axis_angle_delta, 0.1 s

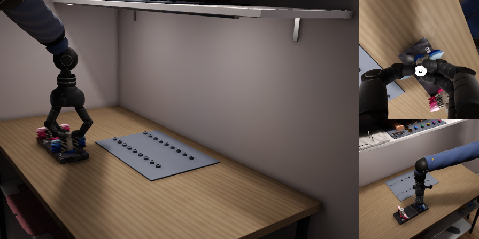R 538 -597 75, 0 0 -100, -25 97 0, 12, tips 0 -18 158, 15 16 160, -15 17 160. Base. Camera -592 -1293 534, 92 26 -29, 28 -96 3

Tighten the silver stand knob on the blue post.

position: -0.2 0.0 -0.1; rotation: 0.00 -0.02 -1.00 25.0; gripper: 0.0; thumb: 0.0 0.9 -0.5; index: 0.0 -0.7 -0.3; middle: 0.0 -1.0 -0.5
base: 0.0 0.0 0.0
